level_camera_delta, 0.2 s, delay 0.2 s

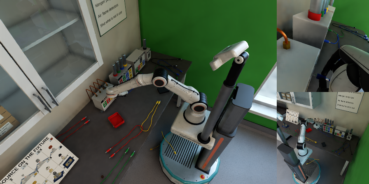R -277 1160 1031, -25 95 19, 59 0 81, 0, tips 23 53 155, 26 80 156, 9 65 85, -15 62 77, -32 61 70. Base. Camera 2049, -5 73 68, 100 7 0

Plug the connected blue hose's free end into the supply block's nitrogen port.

R499500500501500500501t505529482i506472482m500499503r500500501l501499502 B500500500
